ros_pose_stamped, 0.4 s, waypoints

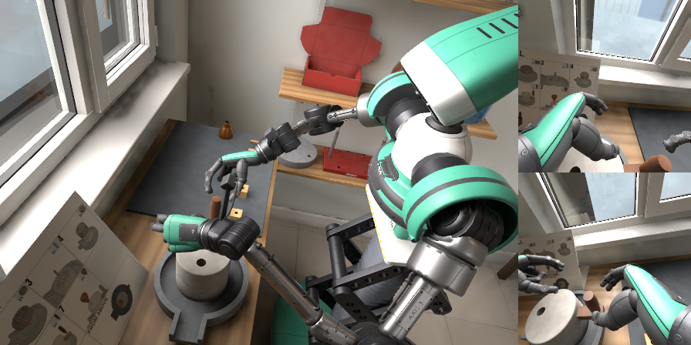R 492 15 203, 24 68 -69, 94 -35 -2, 48, tips 15 15 125, 24 78 126, 6 78 126, -10 40 66, -21 39 60. L 565 140 216, 13 -70 -71, -98 -17 0, 65, tips 15 -6 124, 23 -87 126, 6 -87 125, -10 -40 66, -21 -39 59. Base. Camera 454 682 849, -6 -76 -64, -99 -5 14
right_pose: {position: {x: 0.4921, y: 0.0150, z: 0.2029}, orientation: {x: -0.757, y: -0.522, z: -0.318, w: 0.232}}
right_gripper: {position: 0.0481}
right_thumb: {thumb_x: 0.0151, thumb_y: 0.0151, thumb_z: 0.1247}
right_index: {index_x: 0.0242, index_y: 0.0783, index_z: 0.1257}
right_middle: {middle_x: 0.0064, middle_y: 0.0781, middle_z: 0.1255}
right_ring: {ring_x: -0.0096, ring_y: 0.0402, ring_z: 0.0657}
right_little: {little_x: -0.0214, little_y: 0.0389, little_z: 0.0595}
left_pose: {position: {x: 0.5649, y: 0.1402, z: 0.2155}, orientation: {x: 0.707, y: -0.595, z: 0.295, w: 0.245}}
left_gripper: {position: 0.0654}
left_thumb: {thumb_x: 0.0153, thumb_y: -0.0063, thumb_z: 0.1243}
left_index: {index_x: 0.0234, index_y: -0.0869, index_z: 0.1256}
left_middle: {middle_x: 0.0061, middle_y: -0.0866, middle_z: 0.1252}
left_ring: {ring_x: -0.0101, ring_y: -0.0401, ring_z: 0.0657}
left_little: {little_x: -0.0210, little_y: -0.0390, little_z: 0.0591}
base: {forward: 0.0000, left: 0.0000, turn_left: 0.000}

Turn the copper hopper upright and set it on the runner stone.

right_pose: {position: {x: 0.4851, y: -0.0679, z: 0.2160}, orientation: {x: -0.796, y: -0.476, z: -0.310, w: 0.207}}
right_thumb: {thumb_x: 0.0152, thumb_y: 0.0152, thumb_z: 0.1247}
right_index: {index_x: 0.0241, index_y: 0.0784, index_z: 0.1256}
right_middle: {middle_x: 0.0064, middle_y: 0.0788, middle_z: 0.1255}
right_ring: {ring_x: -0.0096, ring_y: 0.0401, ring_z: 0.0656}
right_little: {little_x: -0.0212, little_y: 0.0388, little_z: 0.0596}
left_pose: {position: {x: 0.5647, y: 0.1400, z: 0.2156}, orientation: {x: 0.707, y: -0.595, z: 0.295, w: 0.245}}
left_gripper: {position: 0.0653}
left_thumb: {thumb_x: 0.0153, thumb_y: -0.0064, thumb_z: 0.1243}
left_index: {index_x: 0.0233, index_y: -0.0871, index_z: 0.1256}
left_middle: {middle_x: 0.0060, middle_y: -0.0862, middle_z: 0.1251}
left_ring: {ring_x: -0.0102, ring_y: -0.0403, ring_z: 0.0663}
left_little: {little_x: -0.0211, little_y: -0.0392, little_z: 0.0599}
base: {forward: -0.0001, left: 0.0000, turn_left: 0.000}
